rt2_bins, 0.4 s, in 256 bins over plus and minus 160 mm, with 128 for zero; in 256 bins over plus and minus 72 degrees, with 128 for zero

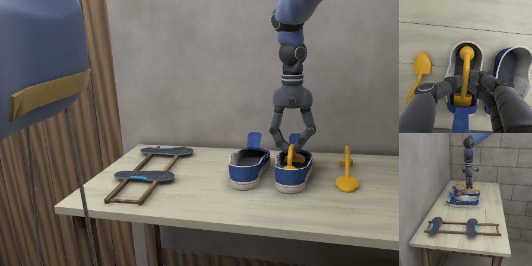R 839 -381 116, -7 0 -100, -4 100 0, 7, tips 0 -16 176, 15 14 177, -15 13 178. Base. Camera -357 -519 517, 90 32 -28, 31 -95 -6

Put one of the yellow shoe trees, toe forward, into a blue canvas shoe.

0 124 128 118 128 121 128 255 128 128 128 128 128 128 128 128 128 128 128 128
